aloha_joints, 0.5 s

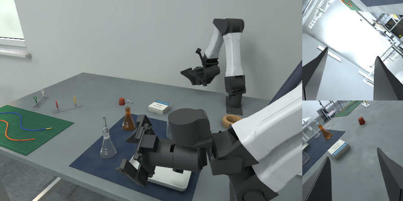R joints -58 21 134 76 15 55, 310 -372 120, 72 68 -16, 62 -73 -28, 75. L joints -14 -40 173 -32 71 25, 359 299 101, 98 -9 -18, 0 89 -46, 75. Camera 177 657 441, 27 -86 -43, -95 -30 0
[-0.241, -0.691, 3.013, -0.562, 1.246, 0.430, 1.00, -1.014, 0.371, 2.337, 1.322, 0.256, 0.959, 1.00]

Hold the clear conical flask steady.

[-0.251, -0.577, 2.848, -0.371, 1.220, 0.521, 0.96, -0.834, 0.279, 2.325, 1.199, 0.254, 0.940, 0.88]
